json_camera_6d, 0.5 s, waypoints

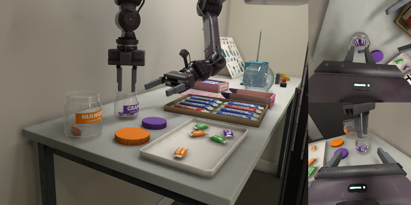R 14 -46 918, -78 36 -50, -60 -22 77, 110. L -88 -48 860, -4 97 24, 100 4 -2, 31. Base. Camera 265, 3 -97 -24
{"right": {"position": [0.014, -0.046, 0.918], "rotation": [-0.172, -0.907, -0.385, -0.596, -0.216, 0.774], "gripper": 0.110}, "left": {"position": [-0.088, -0.048, 0.860], "rotation": [0.035, -0.243, 0.969, 0.999, 0.045, -0.024], "gripper": 0.031}, "base": [0.000, 0.000, 0.000]}

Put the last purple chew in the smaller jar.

{"right": {"position": [0.014, -0.046, 0.918], "rotation": [-0.172, -0.906, -0.387, -0.596, -0.217, 0.773], "gripper": 0.110}, "left": {"position": [0.007, -0.055, 0.807], "rotation": [0.060, -0.243, 0.968, 0.998, 0.046, -0.050], "gripper": 0.031}, "base": [0.000, 0.000, 0.000]}
